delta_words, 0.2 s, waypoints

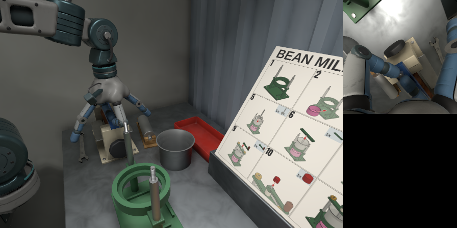R -174 317 509, 0 100 0, -61 0 79, 7, tips 0 -13 126, 114 0 145, 0 13 126, -114 0 146. Base. Camera 431, -1 48 88, 100 2 0

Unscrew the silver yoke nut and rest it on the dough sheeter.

R right 0 ccw 28 close 7t500502498i495500504m500496496r507500505 B501500499
